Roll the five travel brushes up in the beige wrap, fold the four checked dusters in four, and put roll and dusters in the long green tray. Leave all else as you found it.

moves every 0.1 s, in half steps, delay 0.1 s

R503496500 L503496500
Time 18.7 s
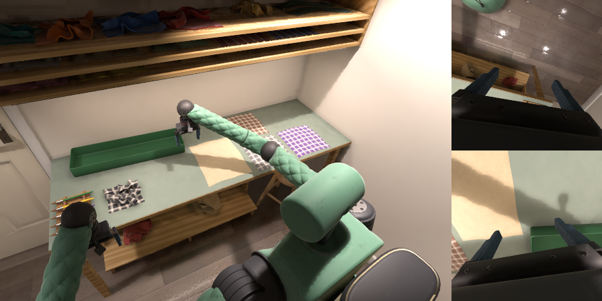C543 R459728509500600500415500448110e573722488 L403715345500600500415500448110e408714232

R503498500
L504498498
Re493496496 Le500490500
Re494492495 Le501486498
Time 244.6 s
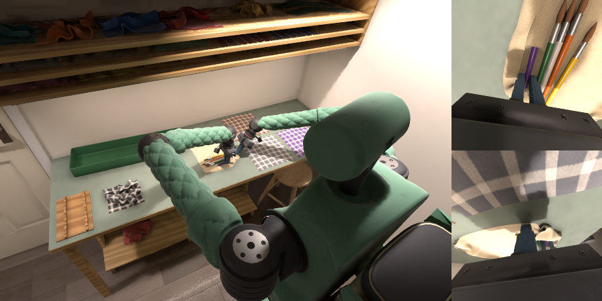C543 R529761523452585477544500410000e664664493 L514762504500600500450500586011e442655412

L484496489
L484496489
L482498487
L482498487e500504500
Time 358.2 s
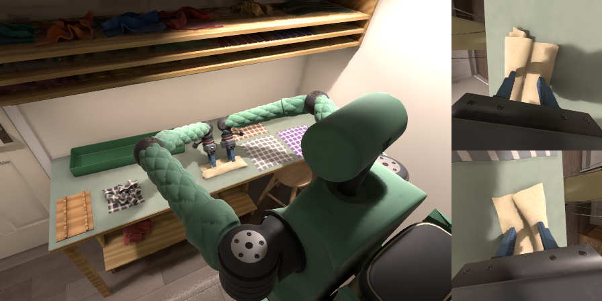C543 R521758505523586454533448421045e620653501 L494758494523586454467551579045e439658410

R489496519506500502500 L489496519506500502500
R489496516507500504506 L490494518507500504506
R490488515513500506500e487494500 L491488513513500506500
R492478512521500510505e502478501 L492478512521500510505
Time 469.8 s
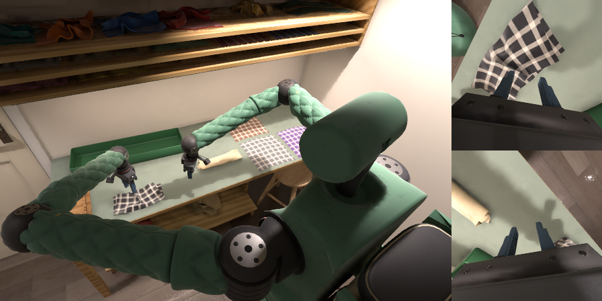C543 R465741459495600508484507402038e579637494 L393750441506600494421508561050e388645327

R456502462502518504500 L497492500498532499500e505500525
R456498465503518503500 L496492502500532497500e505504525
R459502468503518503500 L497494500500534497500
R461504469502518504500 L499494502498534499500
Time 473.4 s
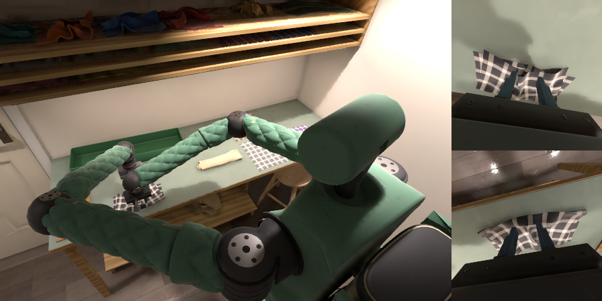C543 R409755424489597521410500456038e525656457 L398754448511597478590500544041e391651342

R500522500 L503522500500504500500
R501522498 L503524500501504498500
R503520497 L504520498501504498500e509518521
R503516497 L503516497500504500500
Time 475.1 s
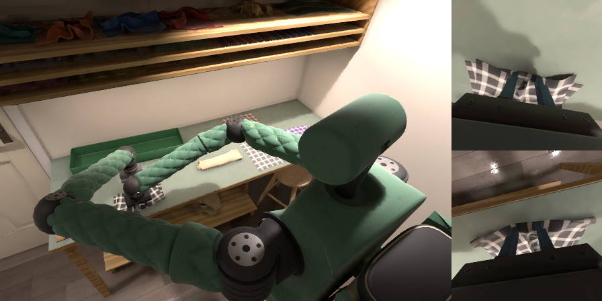C543 R408762424490597522410500456036e524661455 L397762447511597478592499539036e392654344

R503500500500500500500
hold
R501500498500500500496 L503498497500500500496
hold
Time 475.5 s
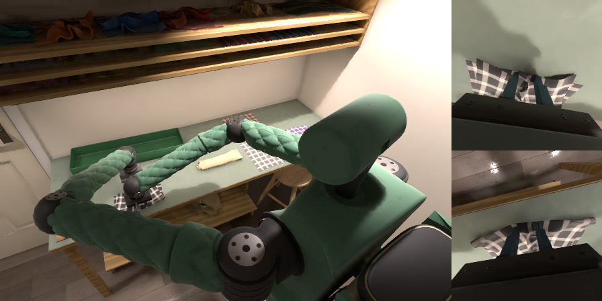C543 R408762424490597522410500456032e524661455 L397762448511597478592499539032e392654344

R504500498
hold
R503500500499500502496 L504498498500500500496
hold
hold
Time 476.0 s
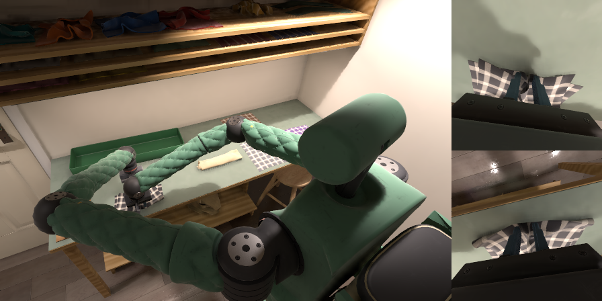C543 R408762424489597522410500456025e524661455 L397762447511597478592499539025e392654344

hold
R503500500500500500496 L503498500500500500496
hold
R503500500502500501497
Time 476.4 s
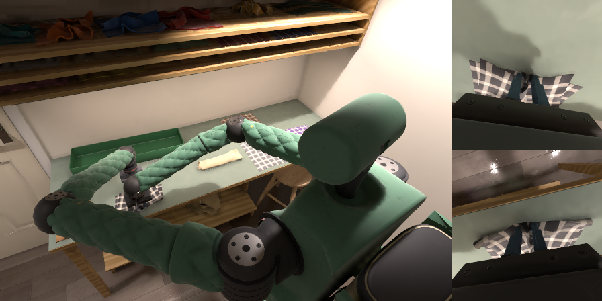C543 R408762424490597521410500456021e524661455 L398762447510597478592499539021e392654344

Re489508488
R503500500500500500497 L503498500500500500496
hold
hold
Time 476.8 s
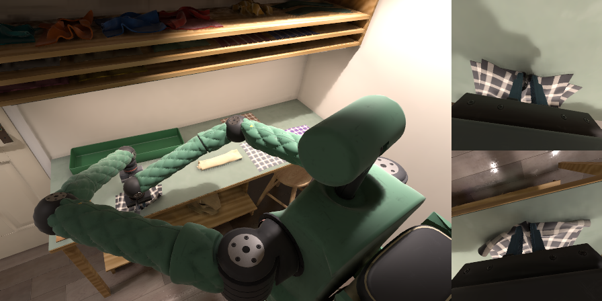C543 R408762424489597522410500456016e524660455 L398762448511597478592499539017e392655344

hold
R504500498500500500497 L503498497502500501496
R504500498500500500497
R504500498500500500497 L501498498500500500500
hold
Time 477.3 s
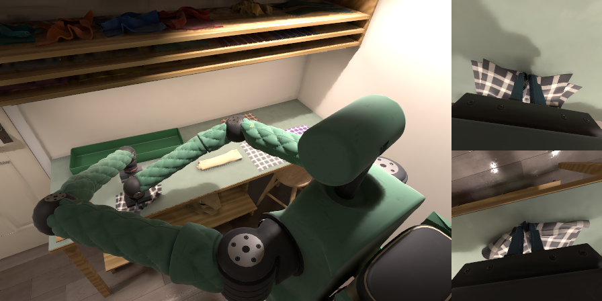C543 R408762424489597522410500456014e524660455 L398762447510597478592499539013e392655343

hold
hold
hold
R503496500 L503496500
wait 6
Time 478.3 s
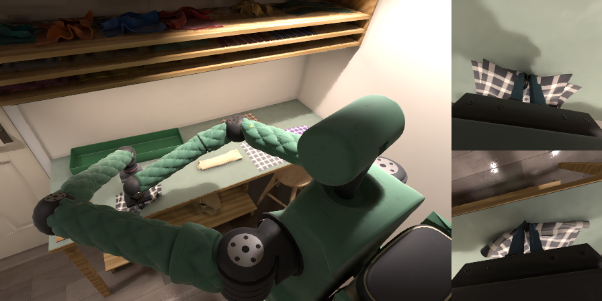C543 R408762424489597522410500456011e524660455 L398762447510597478592499539013e392655344

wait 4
R504498498500500500503 L501498498500500500497
R504500498500500500496 L501498498500500500495
hold
R501502498500500500493 L501498498500500500495
hold
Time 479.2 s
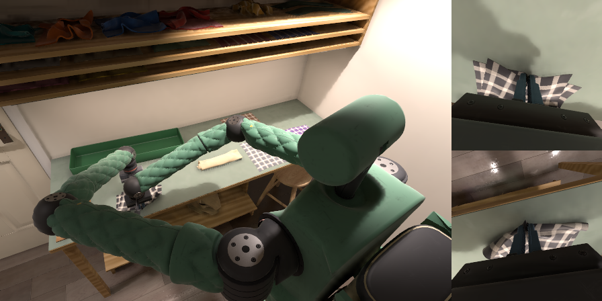C543 R408762424489597522410500456008e524660455 L397762447511597478592499539003e392655343

hold
R504504498
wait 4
R504492498 L503488500
R504480498 L501476498
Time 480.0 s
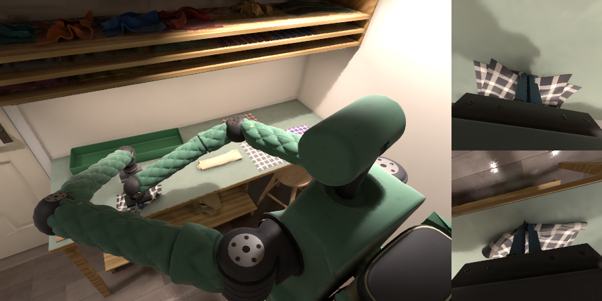C543 R408762424489597522410500456008e524660455 L397762447511597478592499539003e392655344

R501468498 L501464498
R501462498500500500495 L503460500
R504462498 L504464501
R504470498e497494495 L506472500
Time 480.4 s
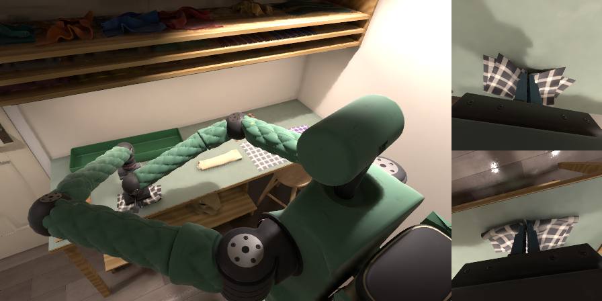C543 R408757424490597522410500456005e524657456 L397756447511597478592499539003e391652342

R503482500e492500491 L503482500
hold
R501498498
hold
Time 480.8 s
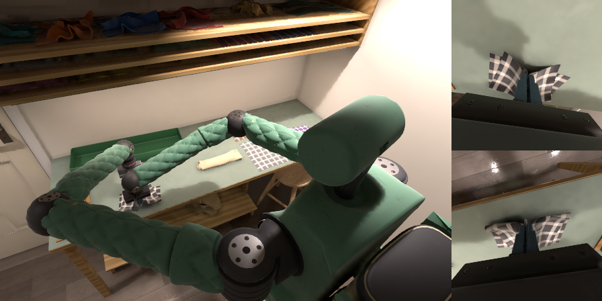C543 R408753424490597522410500456002e524655457 L397753447511597478592499539003e391651341

hold
hold
hold
R500478497 L500478497
R497460497 L495460496e502488504
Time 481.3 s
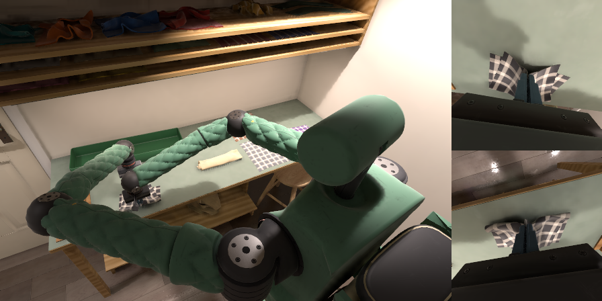C543 R408752424490597522410500456002e524655457 L397752447511597478592499539003e391651341

R495450496 L494448495e500482503
R495446493 L495446493e500484500
R491448492 L495450493
R490452494 L491452495
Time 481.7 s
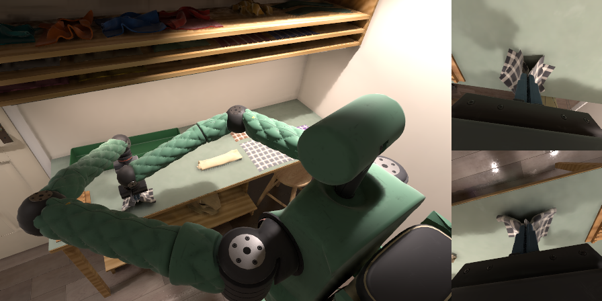C543 R406742423489597522410500456002e524649457 L395742446511597478592499539003e390646338

R488458492 L488458492
R487458491 L485456493
R489464491 L488462492
R491468495e484496481 L491468492
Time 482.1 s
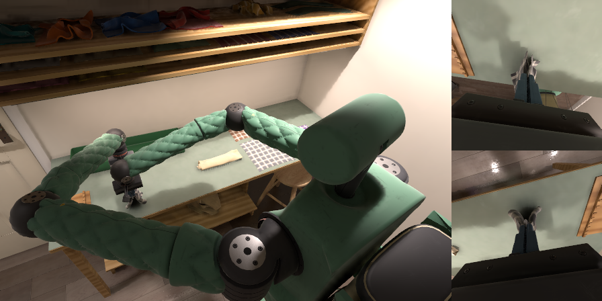C543 R403733421490597522410501456002e522645456 L392733445511597478592499539003e389642335

R497480497 L498480496
R501490498 Le503500515
L503496500
hold
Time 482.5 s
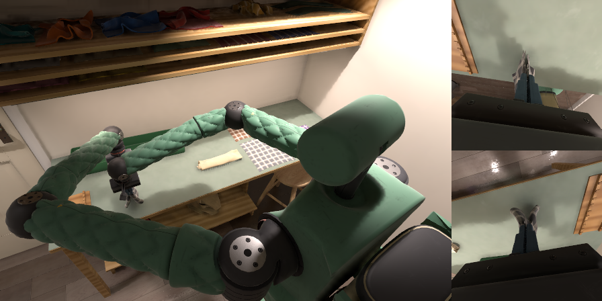C543 R402730421490597522410501456002e522643455 L391730444511597478592499539003e389641334

hold
hold
hold
L503496500
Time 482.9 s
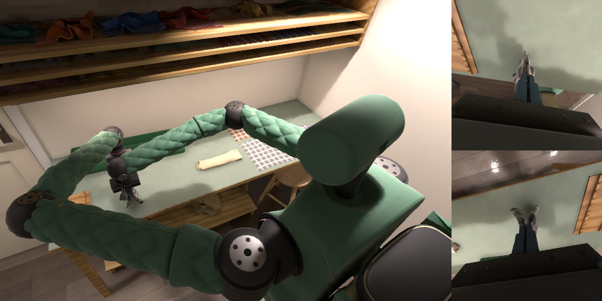C543 R402730421490597522410500456002e521643455 L391730444511597478592499539003e389641334

hold
R509500502499500502500 L509500502500500503500
R518504507498500506500 L518504507499500504500
R526508512496500507500 L525508511498500506500
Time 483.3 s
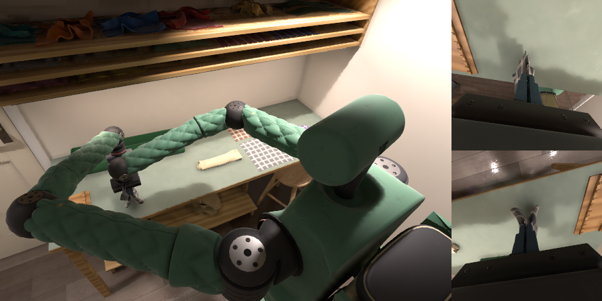C543 R403731421489597521410499456002e522643455 L392731445510597478592500539003e389641334

R531510513496500507500 L531510513496500507500
R532512515496500507500 L532512515496498507500e510504543
R534514513496500507500e525520524 L532512515495498509500e512506547
R531516513495500509500e525518524 L531512513495500512500e516514546
